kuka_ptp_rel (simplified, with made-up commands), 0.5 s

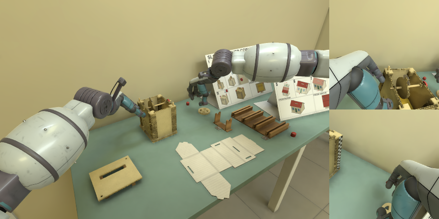R joints 125 43 -91 90 64 -60 52, 913 -167 75, -1 6 -100, 100 7 -1, 34, tips 24 21 138, 24 96 140, 8 55 93. L joints 103 53 -64 101 67 -44 71, 869 141 134, 9 -70 -71, -99 -13 0, 29, tips 21 -24 153, 22 -92 155, 9 -54 93. Torso joints 279. Base. Camera 209 265 517, 81 -30 -51, -37 -93 -6

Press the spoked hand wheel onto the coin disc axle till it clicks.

R: PTP_REL {A1 2.47, A2 -3.67, A3 -7.34, A4 -0.16, A5 -12.11, A6 -9.73, A7 0.32}
R: GRIP(33.6)
L: PTP_REL {A1 -0.19, A2 -0.05, A3 -0.08, A4 -0.10, A5 -0.08, A6 0.15, A7 -0.03}
L: GRIP(29.1)
SET_torso({t1 2.0})
